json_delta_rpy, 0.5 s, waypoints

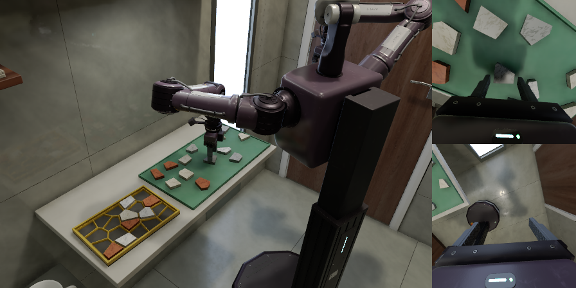R 355 -366 313, 0 0 -100, 0 -100 0, 110. L 404 177 46, 0 0 -100, 66 -75 0, 60. Base. Camera -572 862 908, 67 -48 -56, -56 -82 3

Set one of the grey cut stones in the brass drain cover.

{"right": {"position": {"x": -0.1, "y": 0.0, "z": 0.0}, "rotation": {"roll": 0.0, "pitch": -0.1, "yaw": 0.0}}, "left": {"position": {"x": -0.6, "y": 0.3, "z": -13.0}}, "base": {"forward": -0.1, "left": 0.0, "turn_left": 0.0}}
